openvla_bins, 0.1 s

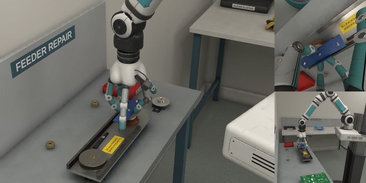R -26 43 1208, -1 87 50, -91 -22 36, 33, tips 0 -25 146, 107 -35 134, 14 20 146, -14 20 146, -105 -34 136. Base. Camera 725, 2 -87 -50

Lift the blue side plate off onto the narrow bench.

125 122 125 128 128 128 29 128 128 128 127 128 128 128 128 128 128 128 128 128 128 128 128 128 128
